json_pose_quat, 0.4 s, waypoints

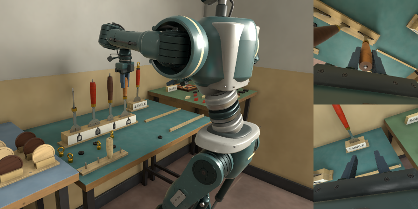R 474 -331 207, 87 -7 -50, -9 -100 0, 42. L 547 -23 225, 1 0 -100, 26 -97 0, 26. Base. Camera -373 782 502, 62 -72 -30, -75 -66 4
{"right": {"position": [0.474, -0.331, 0.207], "rotation": [0.021, 0.864, -0.039, 0.502], "gripper": 0.042}, "left": {"position": [0.547, -0.023, 0.225], "rotation": [0.001, -0.991, -0.132, -0.005], "gripper": 0.026}, "base": [0.000, 0.000, 0.000]}

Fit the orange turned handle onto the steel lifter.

{"left": {"position": [0.547, -0.023, 0.216], "rotation": [0.001, -0.991, -0.132, -0.003], "gripper": 0.000}}
